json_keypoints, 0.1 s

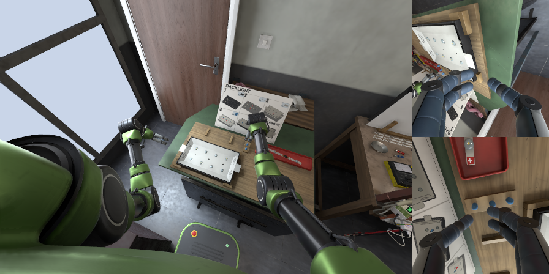R 718 -75 920, -2 2 -100, -98 18 2, 22, tips 0 -20 145, 12 19 147, -12 19 147. L 514 404 955, 27 -63 -73, 32 77 -55, 22, tips 0 20 145, 12 -19 147, -12 -19 147. Base. Camera 104 23 1710, 55 17 -82, 29 -96 0
{"right": {"points": [720.1, -77.7, 1039.8, 738.7, -78.5, 919.4, 697.5, -71.0, 920.3], "thumb": [0.0, -20.2, 145.4], "index": [11.5, 18.7, 146.7], "middle": [-11.5, 18.9, 146.7]}, "left": {"points": [480.8, 479.2, 1042.5, 520.4, 419.8, 943.9, 507.0, 387.4, 966.9], "thumb": [0.0, 20.1, 145.2], "index": [11.5, -19.2, 146.5], "middle": [-11.5, -18.7, 146.8]}, "base": [0.0, 0.0, 0.000]}

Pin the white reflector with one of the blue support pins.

{"right": {"points": [729.9, -75.6, 1028.4, 750.4, -77.4, 908.4, 708.5, -73.6, 908.5], "thumb": [0.0, -20.3, 145.4], "index": [11.5, 18.8, 146.7], "middle": [-11.5, 18.1, 146.5]}, "left": {"points": [478.1, 484.1, 1042.9, 519.7, 424.1, 945.4, 506.0, 392.1, 968.2], "thumb": [0.0, 19.8, 145.1], "index": [11.5, -19.3, 146.5], "middle": [-11.5, -18.6, 146.8]}, "base": [-0.2, 0.0, 0.000]}
